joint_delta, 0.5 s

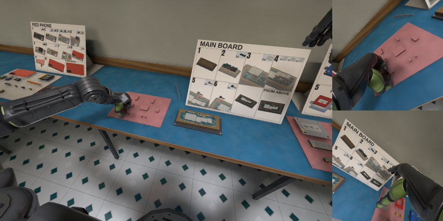R joints 113 43 -67 81 -102 101 -144, 534 -253 326, 0 0 -100, 100 0 0, 96, tips 15 -12 123, 21 106 124, 4 106 125, -13 107 122, -28 104 102. L joints 63 76 -64 119 59 -65 46, 466 322 10, 0 0 -100, -100 3 0, 7, tips 17 -31 106, 18 -63 108, 6 -44 74, -10 -40 66, -21 -39 59. Torso joints 231. Base. Head 16 44. Camera 100 23 443, 69 20 -70, 27 -96 0

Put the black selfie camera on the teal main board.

L498500499500498502501494t500496500i501505500m500500500r500500500l500500500 B500500500
